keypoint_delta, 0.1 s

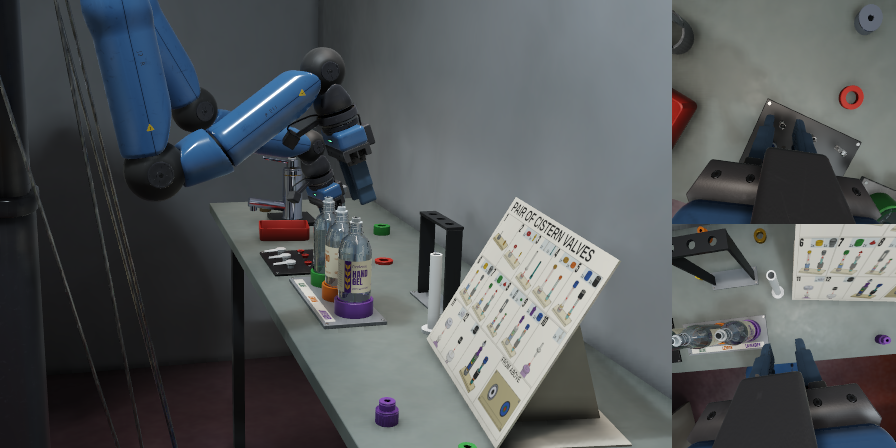R 50 291 1498, 32 94 11, 32 0 -95, 32. L 8 499 2101, 29 94 17, 50 0 -87, 28. Base. Camera 1383, 0 23 97, 100 -2 0

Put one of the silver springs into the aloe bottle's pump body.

R500500500 L500517498501499502501499502 B500500500
